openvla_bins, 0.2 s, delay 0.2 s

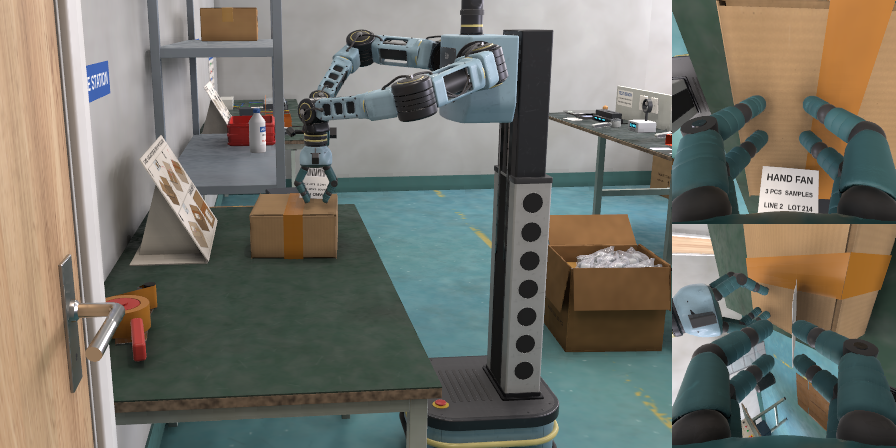R -51 -176 2203, 0 79 -62, 0 62 79, 15, tips 19 -17 131, 19 15 130, -19 17 131, -19 -17 131. L -51 -72 2055, 1 97 25, -100 1 0, 31, tips 19 24 131, 19 -23 131, -19 -23 131, -19 23 131. Base. Camera 1328, -1 -97 -25

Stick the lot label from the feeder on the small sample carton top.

128 128 128 128 128 128 37 128 128 128 128 128 128 128 128 128 128 128 128 128 134 131 128 128 128 73 128 128 128 128 128 128 128 128 128 128 128 128 128 128 128
